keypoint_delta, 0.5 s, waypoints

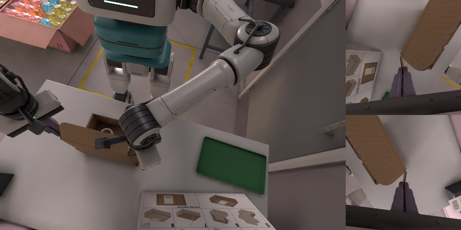R -303 562 174, 0 100 0, -76 0 -65, 2. L -26 563 110, 0 100 0, -40 0 91, 2. Base. Camera 1548, 11 91 40, 99 -12 0

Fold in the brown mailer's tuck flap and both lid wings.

R537503521510500473491500508 L476503535480500479512500502 B500500500
